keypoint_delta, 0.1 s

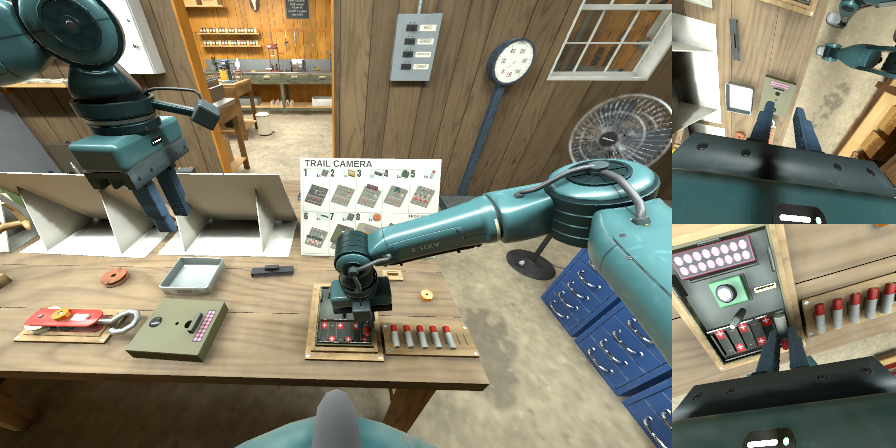R 64 481 281, 17 99 1, 99 -17 -3, 13. L -233 195 278, -2 100 2, -2 2 -100, 28. Base. Head 0 37. Camera 1399, 0 61 80, 100 0 0

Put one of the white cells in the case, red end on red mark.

R499503499506499498494501498 L500500500 B500500500 E501500
